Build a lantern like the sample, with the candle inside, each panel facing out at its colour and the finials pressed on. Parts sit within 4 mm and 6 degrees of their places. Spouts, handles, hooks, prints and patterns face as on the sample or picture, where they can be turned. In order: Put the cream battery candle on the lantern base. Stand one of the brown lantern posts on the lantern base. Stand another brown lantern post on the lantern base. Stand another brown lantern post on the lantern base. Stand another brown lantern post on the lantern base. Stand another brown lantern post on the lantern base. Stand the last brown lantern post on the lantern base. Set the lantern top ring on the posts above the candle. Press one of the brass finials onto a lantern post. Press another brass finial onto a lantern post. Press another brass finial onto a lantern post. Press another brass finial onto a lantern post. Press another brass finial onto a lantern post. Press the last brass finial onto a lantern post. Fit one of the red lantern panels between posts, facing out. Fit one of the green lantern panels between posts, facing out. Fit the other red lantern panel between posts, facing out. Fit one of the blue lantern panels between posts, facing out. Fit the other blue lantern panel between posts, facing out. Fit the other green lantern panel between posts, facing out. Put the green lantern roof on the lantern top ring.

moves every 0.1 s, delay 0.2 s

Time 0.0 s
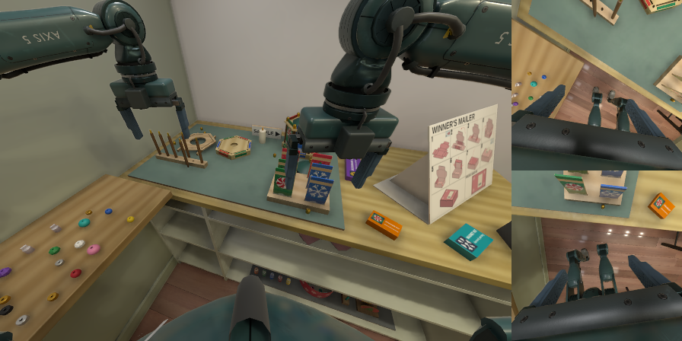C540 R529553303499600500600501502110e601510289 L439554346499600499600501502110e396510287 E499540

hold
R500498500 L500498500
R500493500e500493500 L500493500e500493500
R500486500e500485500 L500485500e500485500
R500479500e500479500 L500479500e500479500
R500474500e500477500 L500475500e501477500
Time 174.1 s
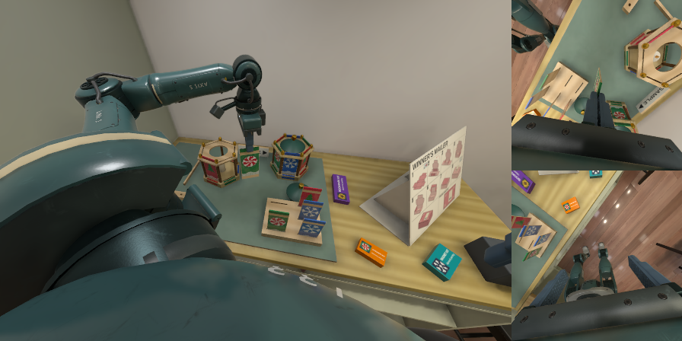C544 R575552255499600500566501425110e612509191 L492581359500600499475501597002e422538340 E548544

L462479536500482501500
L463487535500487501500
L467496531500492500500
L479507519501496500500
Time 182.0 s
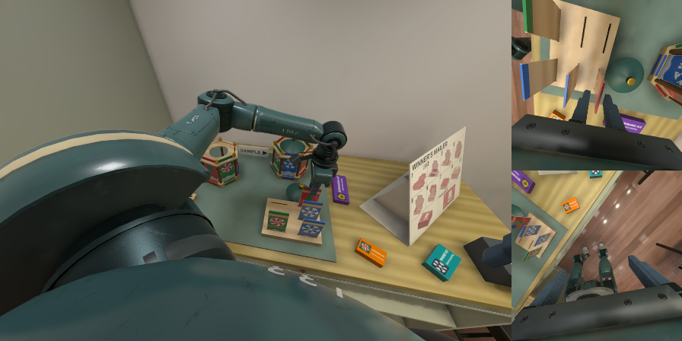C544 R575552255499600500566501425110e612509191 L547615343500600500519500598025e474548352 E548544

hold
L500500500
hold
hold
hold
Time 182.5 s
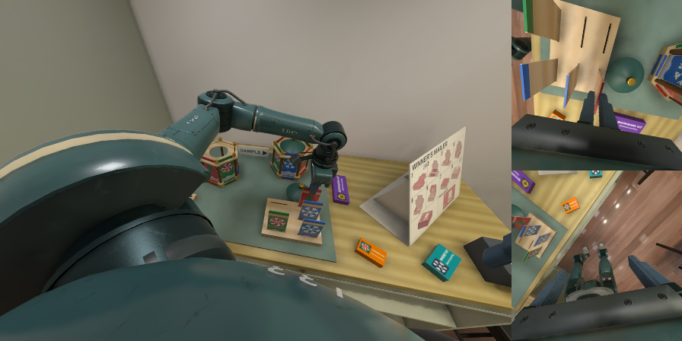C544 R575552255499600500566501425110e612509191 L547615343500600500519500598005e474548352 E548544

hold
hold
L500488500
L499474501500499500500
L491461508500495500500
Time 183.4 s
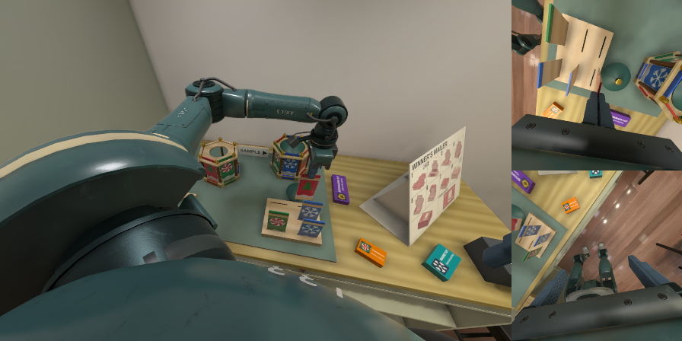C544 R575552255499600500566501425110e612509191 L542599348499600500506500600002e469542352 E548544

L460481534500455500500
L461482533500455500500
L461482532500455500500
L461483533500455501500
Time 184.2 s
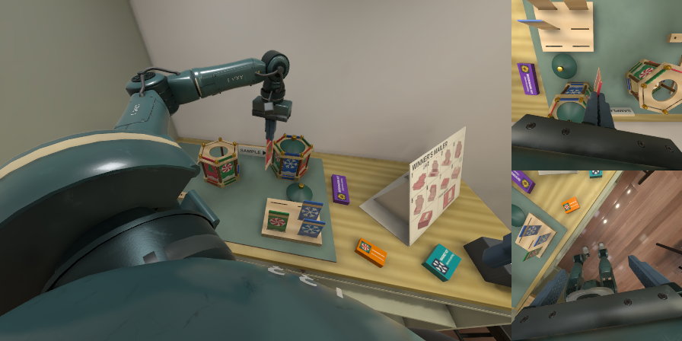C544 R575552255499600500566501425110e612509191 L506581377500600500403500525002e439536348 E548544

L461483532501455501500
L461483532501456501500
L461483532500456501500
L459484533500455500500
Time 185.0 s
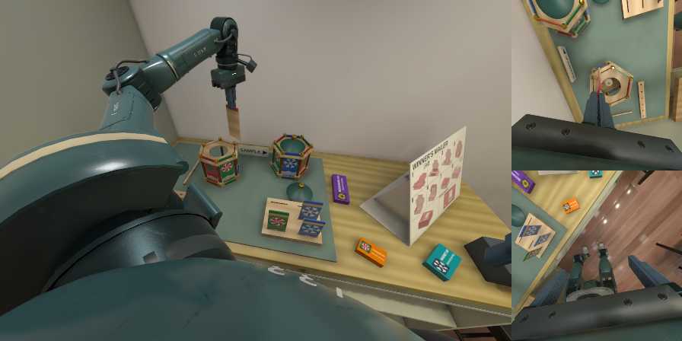C544 R575552255499600501566501425110e612509191 L475568404500600499442500418002e433534346 E548544

L491521508
L498514501
L500505500
hold
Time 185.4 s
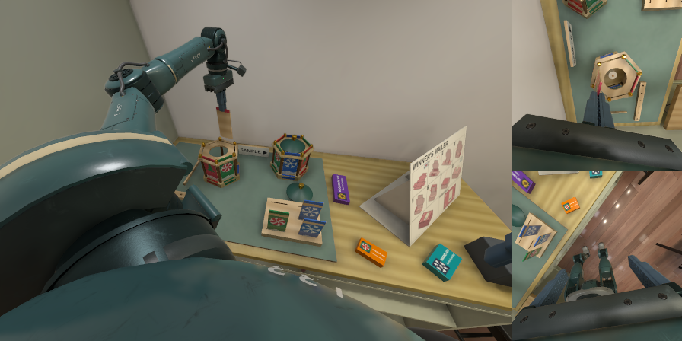C544 R575552255499600500566501425110e612509191 L467575411499600500455499411002e433535346 E548544

hold
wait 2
L501500499
hold
hold
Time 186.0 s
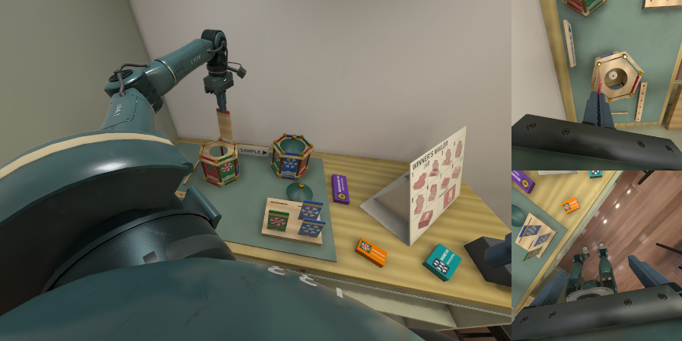C544 R575552255499600500566501425110e612509191 L467575410499600500455500411002e433536346 E548544

hold
L500504501
L500508501
L500510501
L500510500
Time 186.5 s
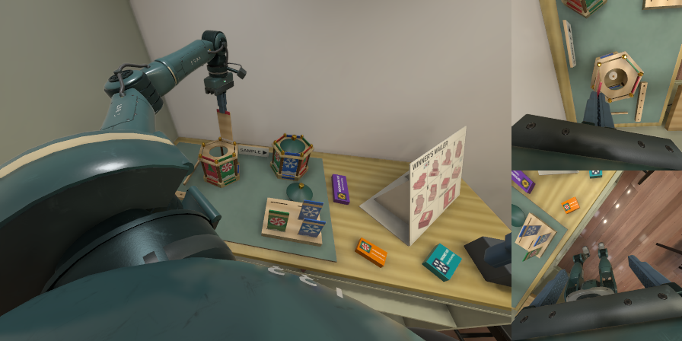C544 R575552255499600500566501425110e612509191 L467577411499600500455499411002e433536346 E548544

L500510500
L500509500
L500506500
hold
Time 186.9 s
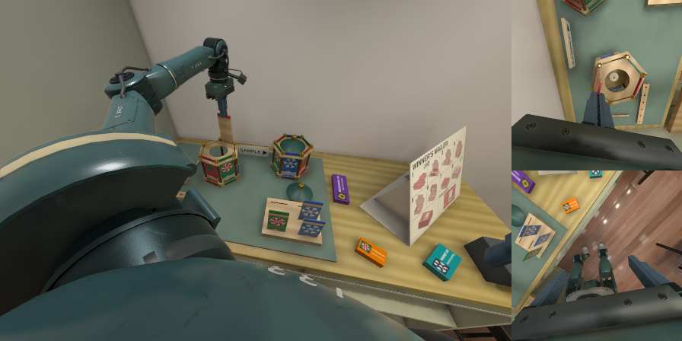C544 R575552255499600500566501425110e612509191 L467581411499600500455500411002e432537346 E548544

hold
hold
L500510500
L499523500
L499535500
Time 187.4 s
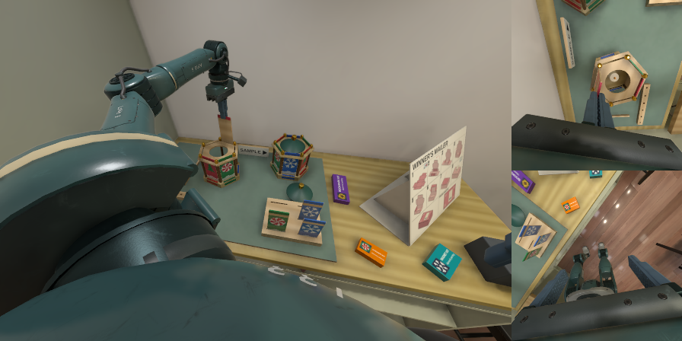C544 R575552255499600500566501425110e612509191 L467582411499600500455500411002e432537346 E548544

L499542501500499499500
L499542500e498505500
L499537500
L499526500
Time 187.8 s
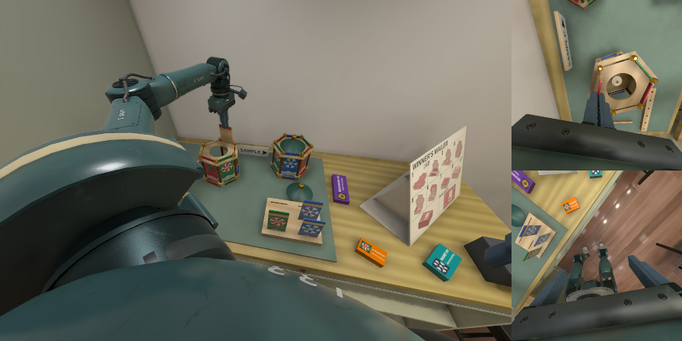C544 R575552255499600500566501425110e612509191 L467595411499600500455499411002e431540345 E548544

L499517500
L500507500
L500502500
hold
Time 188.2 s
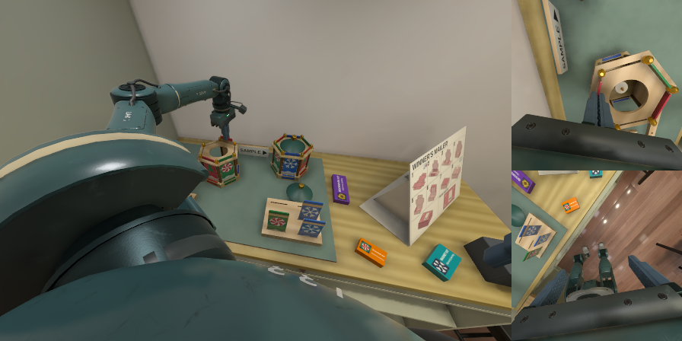C544 R575552255499600500566501425110e612509191 L466607410500600500456500410002e432542345 E548544

hold
L500500500
L500502500
L500504500
L500505500
L500505500
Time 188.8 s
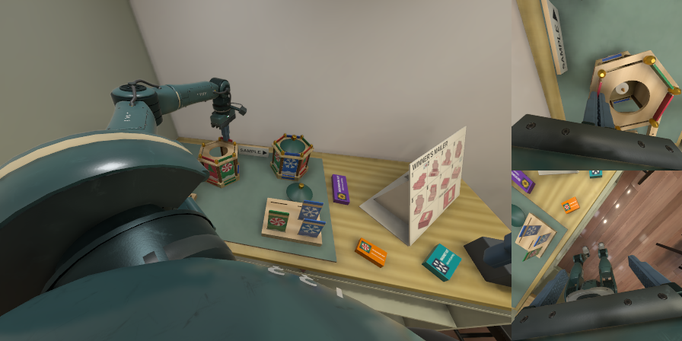C544 R575552255499600500566501425110e612509191 L466608411500600500456500410002e432542345 E548544

L500504500
L501504500
L501505500
L500504500
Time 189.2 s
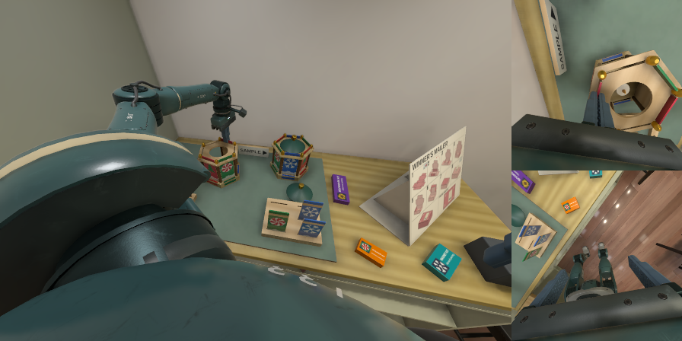C544 R575552255499600500566501425110e612509191 L466610411500600500456500410002e432543345 E548544

hold
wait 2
L500501500
L500500500500500500513
hold
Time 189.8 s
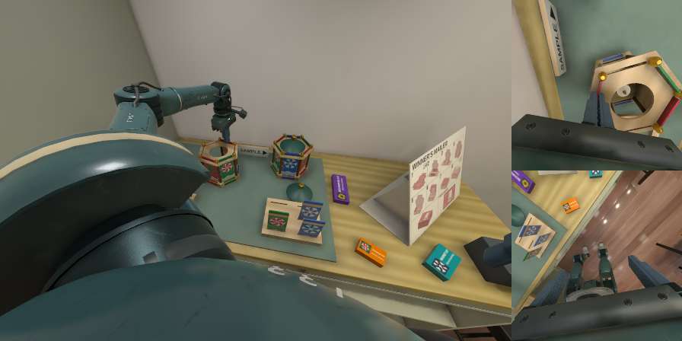C544 R575552255499600501566501425110e612509191 L466611411500600500456500410002e432543346 E548544

hold
hold
hold
hold
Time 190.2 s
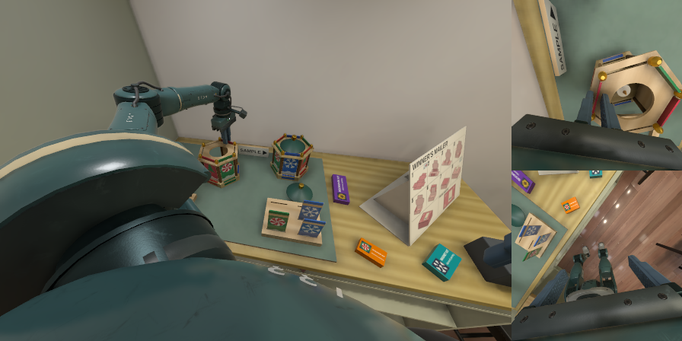C544 R575552255499600500566501425110e612509191 L466611411500600500456500410015e432543346 E548544

L500498500500500500510
L501489499
L504479497500502500500
L516474484500509500500
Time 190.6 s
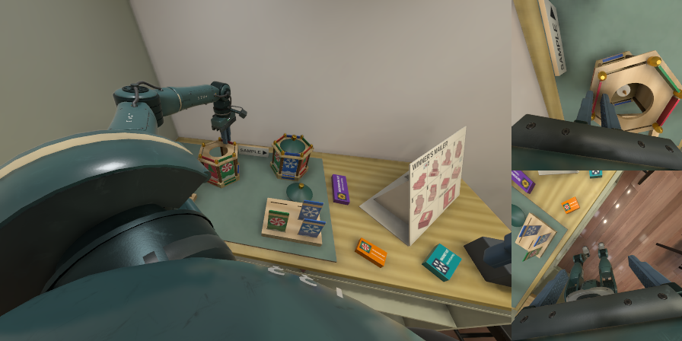C544 R575552255499600500566501425110e612509191 L466611410500600500456500410020e432543346 E548544

L528477470500519500500
L536485463500531500500
L537494462500539500500
L538499462500543500500
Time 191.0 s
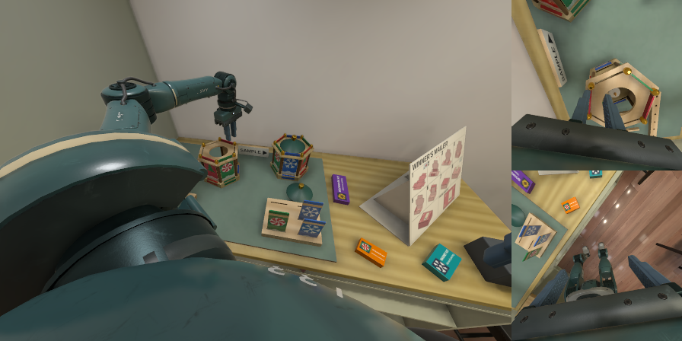C544 R575552255499600500566501425110e612509191 L475601402500600500439500421025e429541344 E548544

L537500462500544500500
L537501462499544500500
L537501462499544500500e511498506
L537501463499544500500e513498507
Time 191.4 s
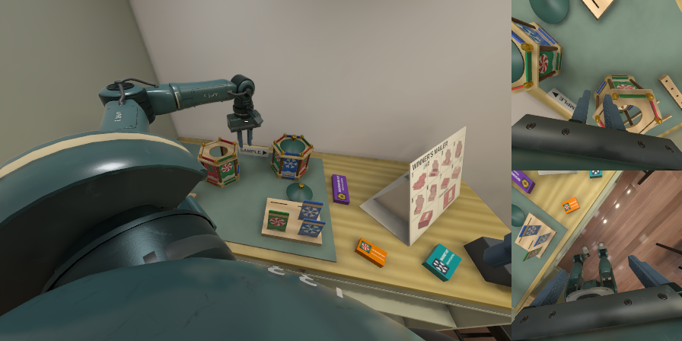C544 R575552255499600500566501425110e612509191 L490600386500600501404500472025e428541344 E548544

L536500463500543500500e516499508
L537501462500543500500e520500509
L537500461500544500500
L537500462500543500500
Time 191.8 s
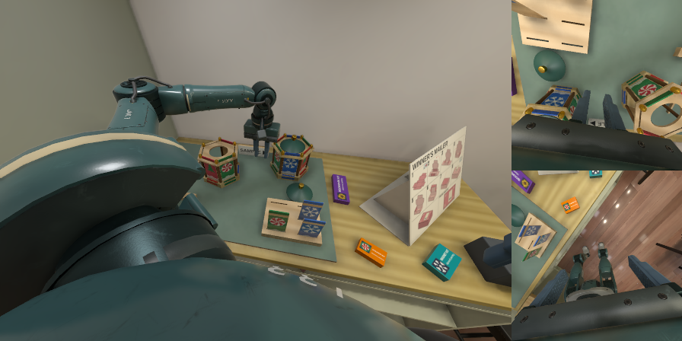C544 R575552255499600500566501425110e612509191 L506600370500600500407500536025e434540346 E548544

L537500462500544500500
L536501463499543500500
L537501462499543500500
L537502461500543499500
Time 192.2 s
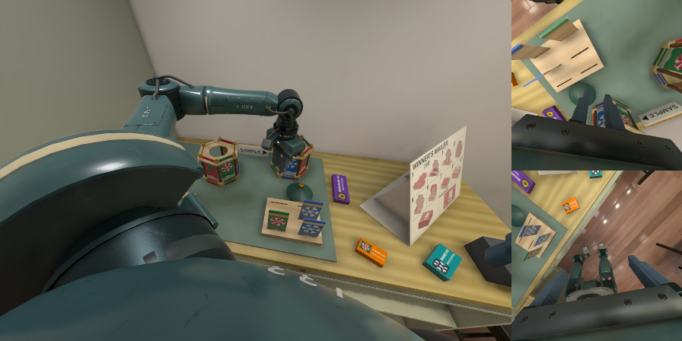C544 R575551255499600500566501425110e612509191 L521600353500600501447499585025e445540350 E548544

L538504460500541499500e540499504
L536509461500531500500
L533515465500521500500
L522520477499511500500
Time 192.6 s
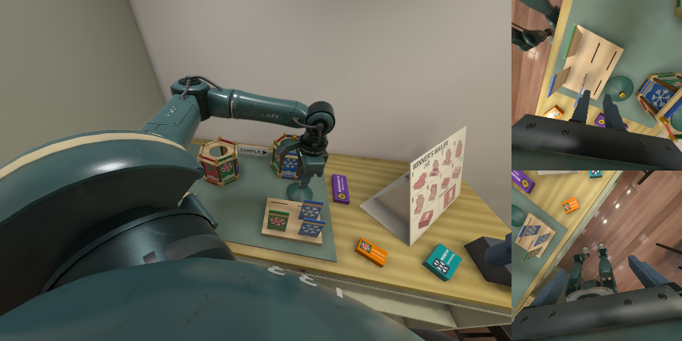C544 R575551255499600500566501425110e612508191 L536601337500600500505500600025e461541353 E548544

L510520490
L502512498
hold
hold
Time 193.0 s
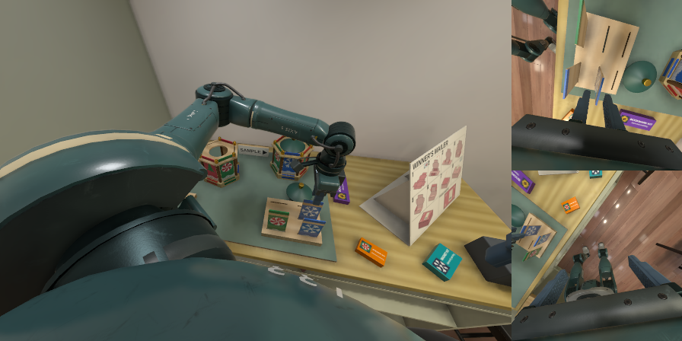C544 R575551255499600500566501425110e612508191 L544609329500600500519500598025e474544352 E548544

hold
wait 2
L499500501
hold
hold
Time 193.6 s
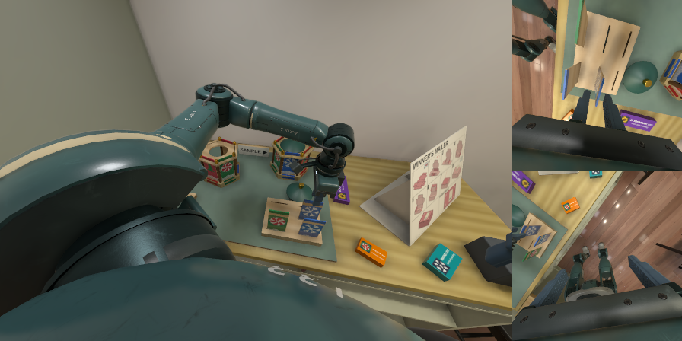C544 R575551255499600500566501425110e612508191 L544609329500600500519500598025e474545352 E548544

hold
L500506500
L500512500500500501500
L500514500
L500510500
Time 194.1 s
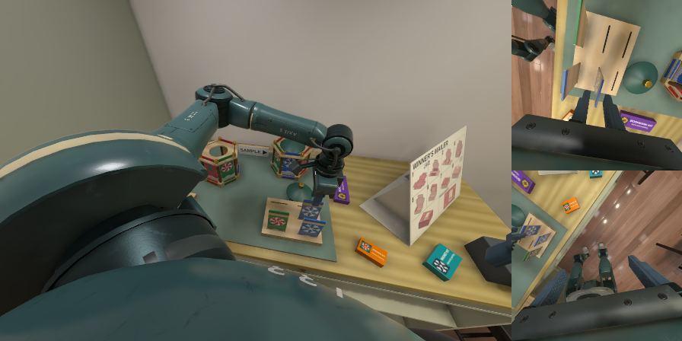C544 R575551255499600500566501425110e612508191 L544611329500600500519500598025e474545352 E548544

L500505500
L500502500
hold
L500500500501500500475
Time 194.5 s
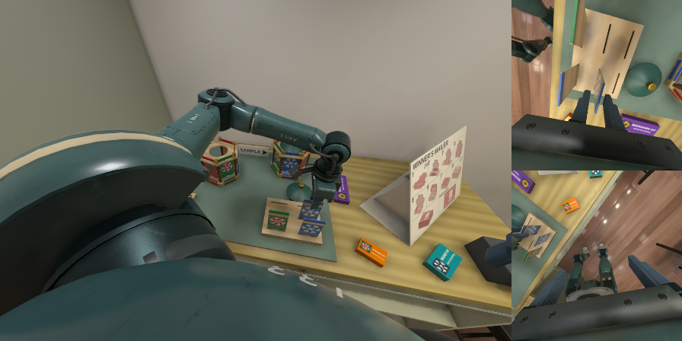C544 R575551255499600500566501425110e612508191 L544614329499600500519501598025e474547352 E548544

hold
L500500500500500500500
hold
hold
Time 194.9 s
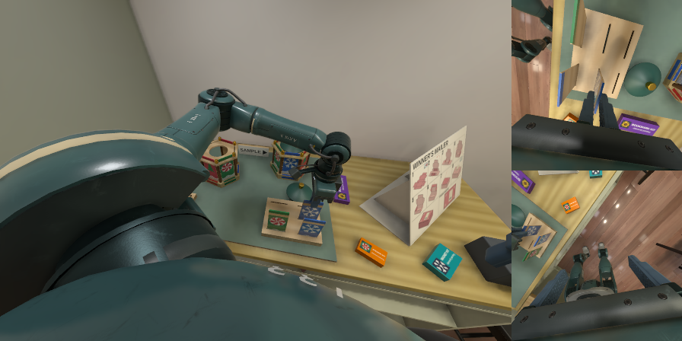C544 R575551255499600500566501425110e612508191 L544614329499600500519500598006e475547352 E548544

hold
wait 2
L500489500
L499477501
L494462504500501500500
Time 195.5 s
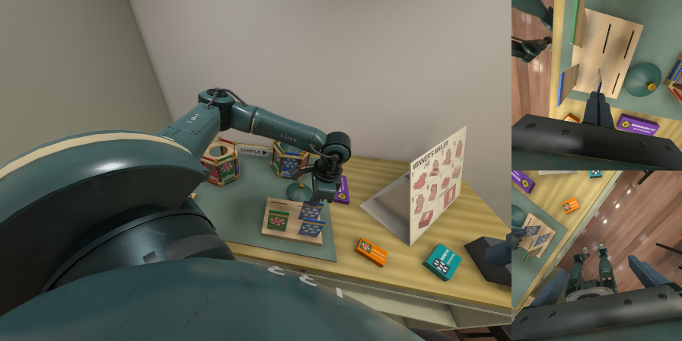C544 R575551255499600500566501425110e612508191 L544614329499600500519500598002e475547352 E548544

L486455509500503500500
L473458517500508500500
L462468525500513500500
L454476530500517501500
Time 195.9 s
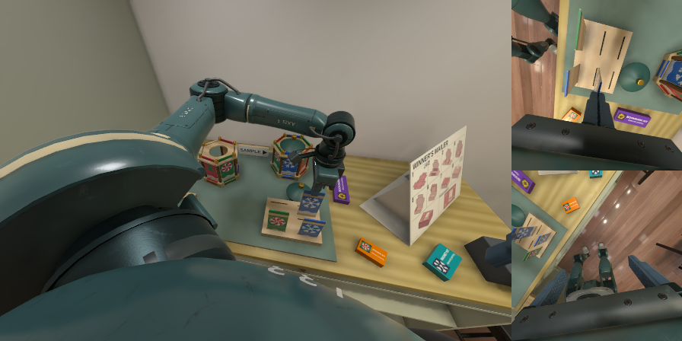C544 R575551255499600500566501425110e612509191 L541600331499600500521500598002e470541352 E548544

L452481531500519501500e449492493
L452484531500520501500
L452485531500520501500
L452485531501520500500
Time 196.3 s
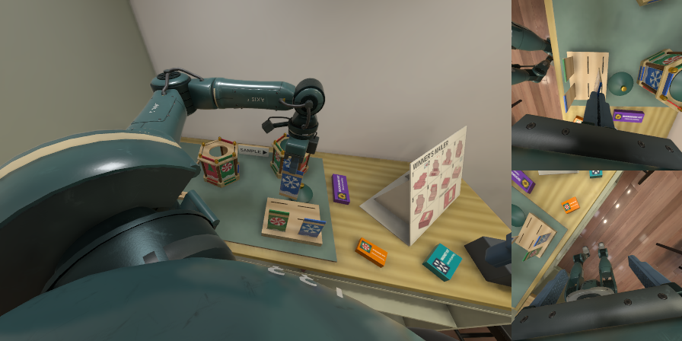C544 R575551255499600500566501425110e612509191 L523589342500600500542500591002e450537351 E548544

L452484531501520500500
L451484530500520501500
L451485530500520501500
L451485531500520501500
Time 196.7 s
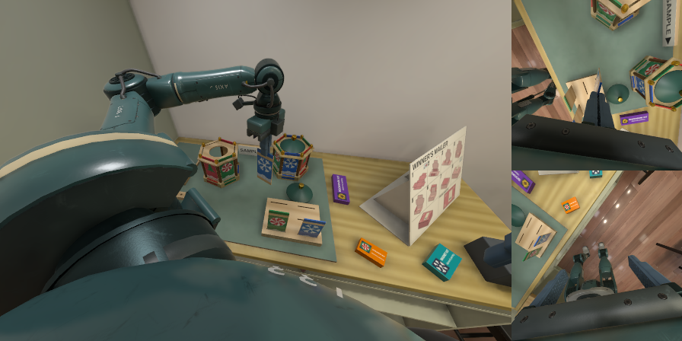C544 R575552255499600500566501425110e612509191 L503583355500600500567500574002e430537344 E548544

L452485531500520501500
L452485530500520501500
L451485530500521501500
L452484530501520501500
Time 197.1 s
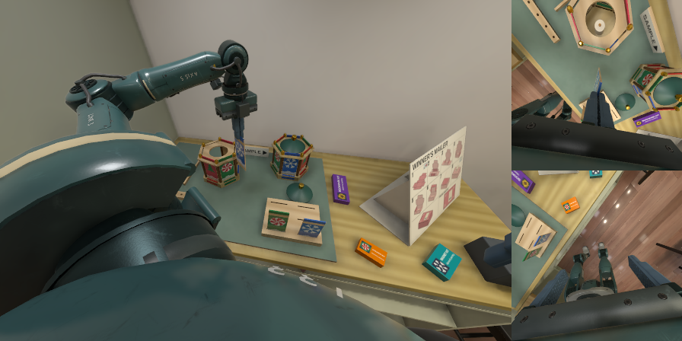C544 R575552255499600500566501425110e612509191 L483576368500600500585500552002e418538337 E548544

L452485530501520501500
L452487530500519501500
L453491530500517501500
L456503528500512501500
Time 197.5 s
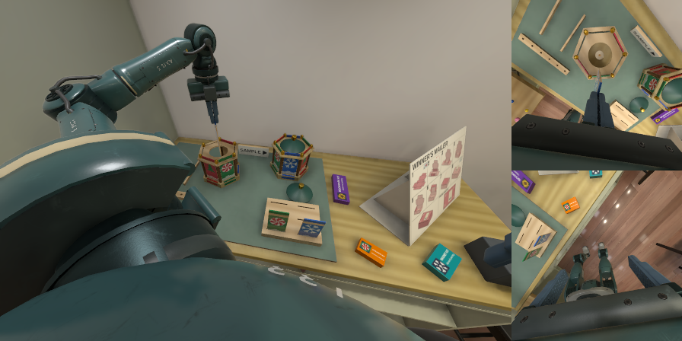C544 R575552255499600500566501425110e612509191 L459569383499600500598501522002e411538332 E548544

L464515523500507500500e496503498
L479521514501504500500e496504497
L492520506501502501500e496503497
L499512501e497501498
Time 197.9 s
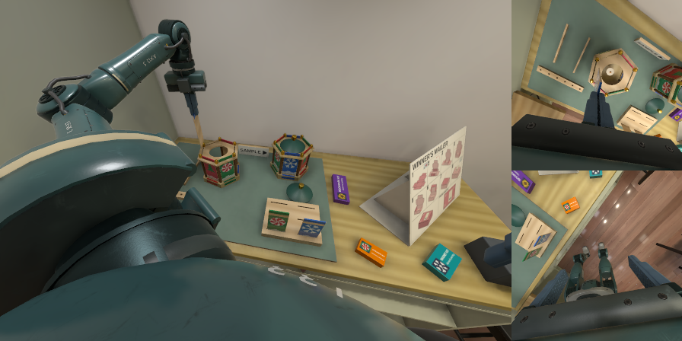C544 R575551255499600500566501425110e612509191 L444570393500600499600500507002e410538331 E548544

Le499500500
L501500500
hold
hold
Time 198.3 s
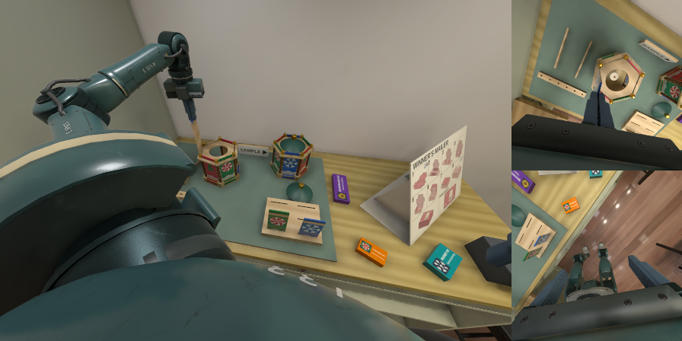C544 R575551255499600500566501425110e612508191 L442575394499600500600501506002e409539330 E548544

hold
L501500500
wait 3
L500504499500500499500
L500507498500500498500
L499509499
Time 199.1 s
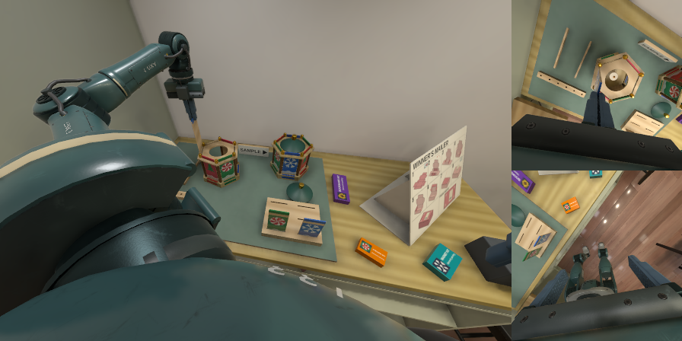C544 R575551255499600500566501425110e612508191 L442575394499600500600501506002e409539330 E548544

L500510500
L500510500
L500509500
hold
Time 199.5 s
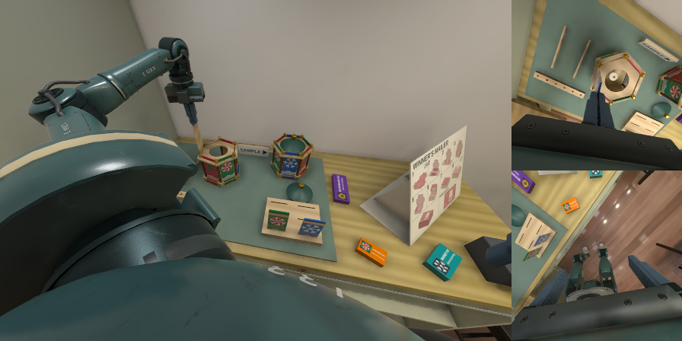C544 R575551255499600500566501425110e612508191 L442579394501600500600499506002e408539329 E548544

L500502500
hold
hold
L500510500
L500523500
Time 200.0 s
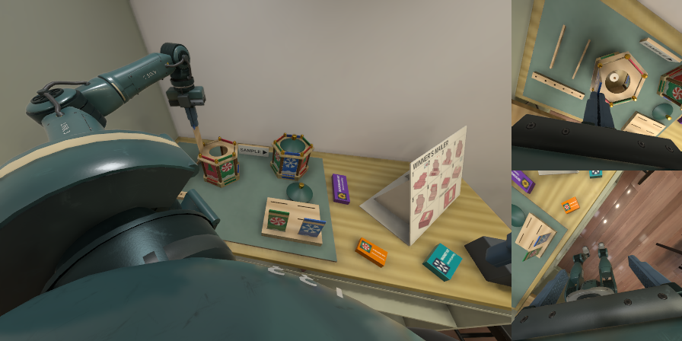C544 R575551255499600500566501425110e612508191 L442582394501600500600499506002e408539328 E548544

L500535500
L500542501500500501500
Re501500500 L500542501e501504501
L500537501
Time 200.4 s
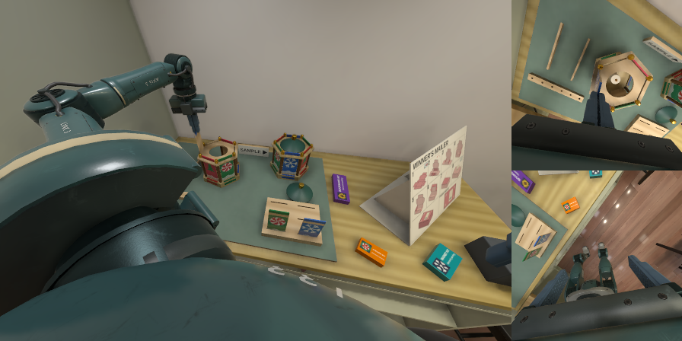C544 R575551255499600500566501425110e612508191 L442590394501600500600499506002e407539328 E548544

L500526501
L499517499
L500507499
hold
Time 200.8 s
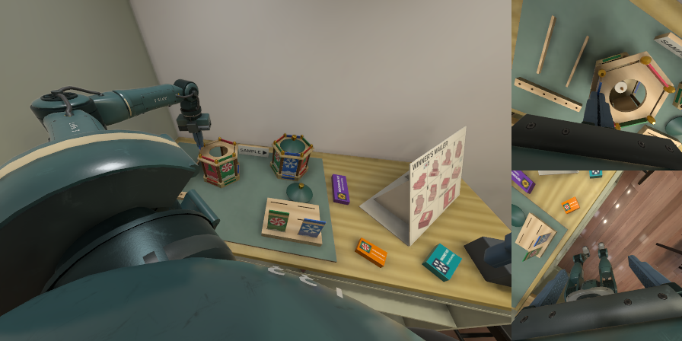C544 R575552255499600500566501425110e612509191 L442606394500600500600500506002e408541328 E548544

L500500500
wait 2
L501501500
L501502499
L501504499
